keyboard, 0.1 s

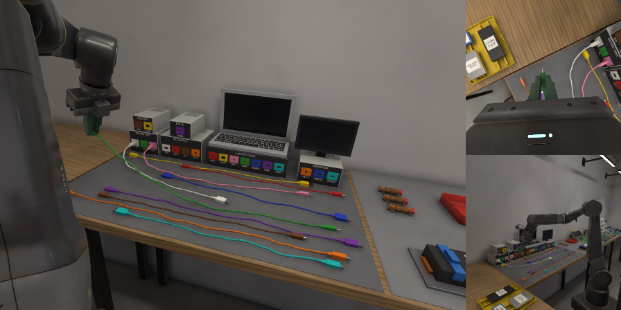R -367 231 644, -35 90 26, 59 0 80, 9. Base. Camera 392, 2 40 92, 100 -6 0

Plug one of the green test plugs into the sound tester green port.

> d2 r11 w4 e4 x9
